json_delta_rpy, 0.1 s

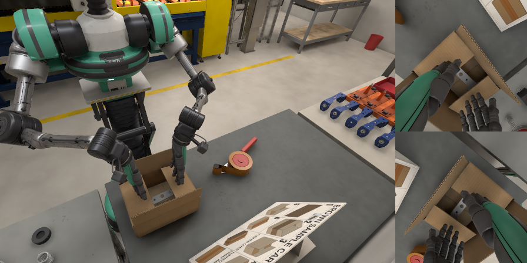R 496 0 210, 7 89 -45, 6 -45 -89, 31, tips 55 104 74, 27 143 97, 4 156 98, -18 147 95, -39 122 86. L 493 -1 207, 0 -89 -45, -9 -45 89, 30, tips 55 -104 74, 27 -144 96, 5 -155 99, -18 -145 97, -40 -122 85. Base. Camera 873 -113 796, -59 39 -70, 49 87 7

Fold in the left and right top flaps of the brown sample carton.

{"right": {"position": {"x": -0.1, "y": -0.2, "z": -1.7}, "rotation": {"roll": -0.1, "pitch": 0.2, "yaw": 0.1}, "grip": 0.29, "middle": {"middle_x": 0.4, "middle_y": -1.0, "middle_z": 2.1}}, "left": {"position": {"x": 0.1, "y": 0.0, "z": -1.6}, "rotation": {"roll": 0.0, "pitch": 0.0, "yaw": -0.2}, "grip": 0.30, "thumb": {"thumb_x": 1.4, "thumb_y": -0.1, "thumb_z": 0.0}}}
